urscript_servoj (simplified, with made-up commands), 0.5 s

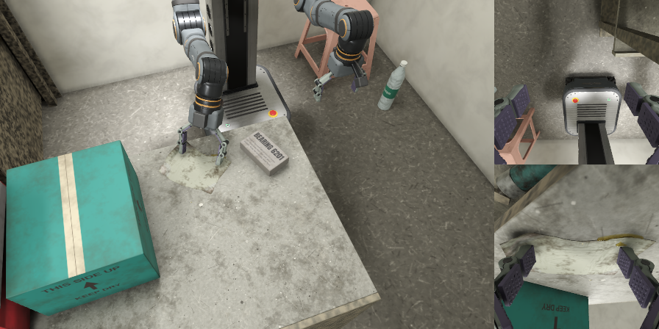R joints 33 6 80 -13 -87 34, 657 -326 790, 39 -32 -86, 62 78 0, 96. L joints 45 -16 70 -13 -115 6, 596 96 829, 0 0 -100, 0 -100 0, 106. Torso joints 607. Camera 1212 -388 1590, -52 18 -84, 32 95 1
right: servoj([0.5675, 0.0963, 1.3890, -0.2269, -1.5229, 0.6009])
right: rq_move(23)
left: servoj([0.7800, -0.2802, 1.2243, -0.2207, -2.0137, 0.1040])
left: rq_move(0)
set_torso([0.607])

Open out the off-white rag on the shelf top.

right: servoj([0.5601, 0.0915, 1.3912, -0.2226, -1.5228, 0.6074])
right: rq_move(24)
left: servoj([0.7817, -0.2799, 1.2215, -0.2201, -2.0130, 0.1046])
